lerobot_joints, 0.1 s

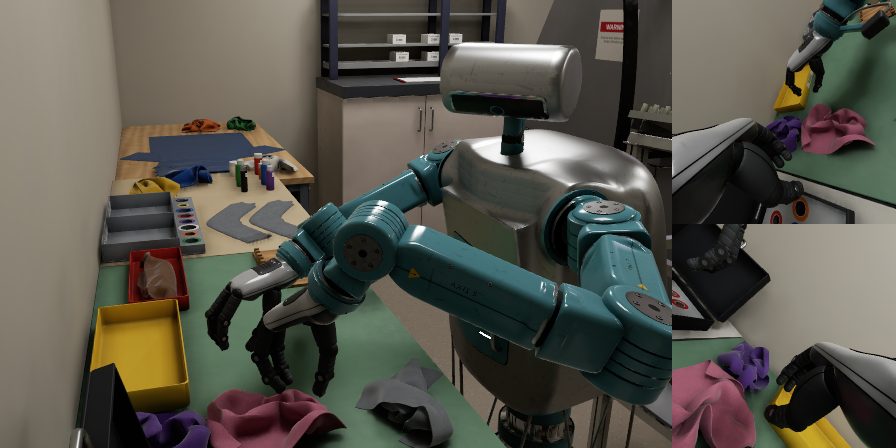R joints 77 3 -66 94 13 -84 59, 596 82 115, 35 9 -93, 90 23 36, 31, tips 15 24 124, 21 70 125, 4 70 125. L joints 94 63 -64 97 94 -76 -9, 550 302 167, -3 3 -100, -74 67 4, 32, tips 15 -24 124, 21 -70 125, 4 -70 125. Torso joints 223. Base. Camera 704 983 589, -27 -91 -31, -96 28 0
{"right_j1.pos": 76.9, "right_j2.pos": 2.7, "right_j3.pos": -65.9, "right_j4.pos": 94.4, "right_j5.pos": 13.1, "right_j6.pos": -84.1, "right_j7.pos": 58.8, "right_grip.pos": 33, "right_thumb_x.pos": 14.8, "right_thumb_y.pos": 23.9, "right_thumb_z.pos": 124.3, "right_index_x.pos": 20.9, "right_index_y.pos": 70.1, "right_index_z.pos": 125.2, "right_middle_x.pos": 4.0, "right_middle_y.pos": 70.4, "right_middle_z.pos": 125.1, "left_j1.pos": 94.4, "left_j2.pos": 62.7, "left_j3.pos": -63.9, "left_j4.pos": 96.6, "left_j5.pos": 94.4, "left_j6.pos": -75.8, "left_j7.pos": -9.2, "left_grip.pos": 33, "left_thumb_x.pos": 15.3, "left_thumb_y.pos": -23.6, "left_thumb_z.pos": 124.4, "left_index_x.pos": 21.4, "left_index_y.pos": -70.1, "left_index_z.pos": 125.2, "left_middle_x.pos": 4.0, "left_middle_y.pos": -70.2, "left_middle_z.pos": 125.4, "t1.pos": 222.5, "forward.pos": 0.0, "left.pos": 0.0, "turn_left.pos": 0.0}

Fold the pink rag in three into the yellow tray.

{"right_j1.pos": 76.9, "right_j2.pos": -1.7, "right_j3.pos": -73.1, "right_j4.pos": 89.7, "right_j5.pos": 4.1, "right_j6.pos": -79.5, "right_j7.pos": 66.6, "right_grip.pos": 33, "right_thumb_x.pos": 15.0, "right_thumb_y.pos": 24.5, "right_thumb_z.pos": 124.3, "right_index_x.pos": 20.8, "right_index_y.pos": 69.7, "right_index_z.pos": 125.1, "right_middle_x.pos": 4.0, "right_middle_y.pos": 70.5, "right_middle_z.pos": 125.1, "left_j1.pos": 92.8, "left_j2.pos": 65.9, "left_j3.pos": -62.4, "left_j4.pos": 96.3, "left_j5.pos": 98.6, "left_j6.pos": -75.0, "left_j7.pos": -16.2, "left_grip.pos": 33, "left_thumb_x.pos": 15.5, "left_thumb_y.pos": -23.6, "left_thumb_z.pos": 124.4, "left_index_x.pos": 21.4, "left_index_y.pos": -70.2, "left_index_z.pos": 125.2, "left_middle_x.pos": 4.1, "left_middle_y.pos": -70.3, "left_middle_z.pos": 125.4, "t1.pos": 221.0, "forward.pos": 0.0, "left.pos": -0.1, "turn_left.pos": 0.0}
